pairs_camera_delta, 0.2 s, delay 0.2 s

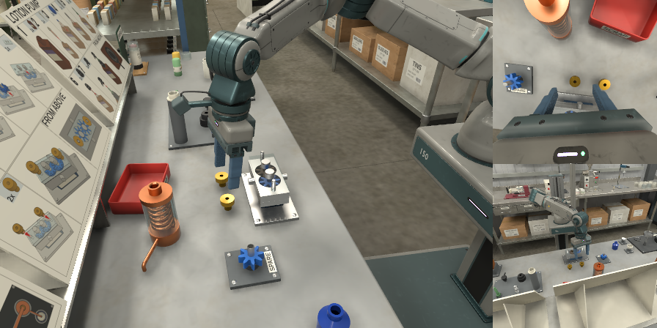R -39 14 680, -8 84 54, -38 -53 76, 68. Base. Camera 1296, -4 -82 -57

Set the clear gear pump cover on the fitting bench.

position x=+31 y=-25 z=-3 rotation rx=-5.5 ry=-4.1 rz=+14.7 | base forward=+0 left=+0 turn_left=+0.0
